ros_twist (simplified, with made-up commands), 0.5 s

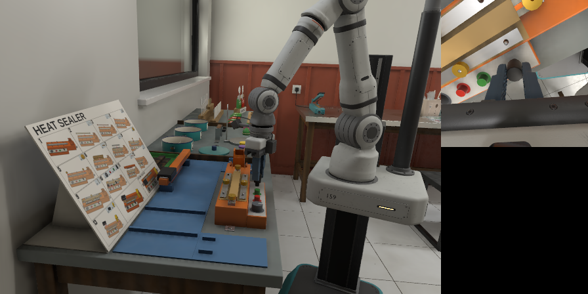R 308 -244 869, 0 0 -100, -100 7 0, 20. Base. Camera 1154 49 1201, -86 -43 -27, -45 89 3

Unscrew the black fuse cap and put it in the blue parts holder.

twist: {linear: {x: 0.000, y: -0.001, z: 0.007}, angular: {x: 0.00, y: 0.00, z: 1.06}}
gripper: {position: 0.000}
cmd_vel: {linear: {x: 0.000, y: 0.000}, angular: {z: 0.000}}
